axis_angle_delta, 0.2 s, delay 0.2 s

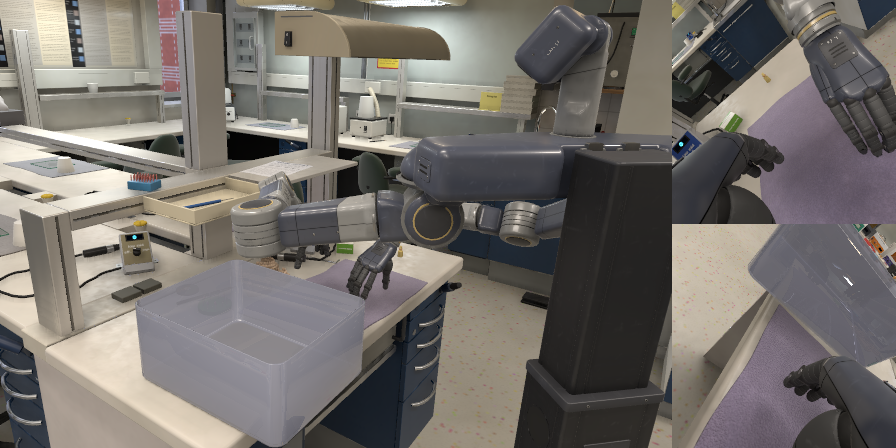R 483 192 54, 9 9 -99, -63 77 1, 96, tips 15 -10 124, 21 104 125, 4 104 125, -12 105 122, -28 103 103. L 517 355 146, 1 -2 -100, -69 73 -2, 96, tips 15 10 124, 21 -104 125, 4 -104 125, -13 -105 122, -28 -103 103. Camera -704 531 650, 93 -18 -31, -18 -98 3

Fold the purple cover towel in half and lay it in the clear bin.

right position: 0.0 0.0 0.0; thumb: 0.0 0.0 0.0; index: 0.0 0.0 0.0; middle: 0.0 0.0 0.1; ring: 0.0 0.0 0.0; little: 0.0 0.0 0.0
left position: 7.8 -0.8 -6.3; rotation: 0.63 -0.76 0.14 0.4; thumb: 0.0 0.0 0.0; index: 0.0 0.0 0.0; middle: 0.0 0.0 0.0; ring: 0.0 0.0 0.0; little: 0.0 0.0 0.0
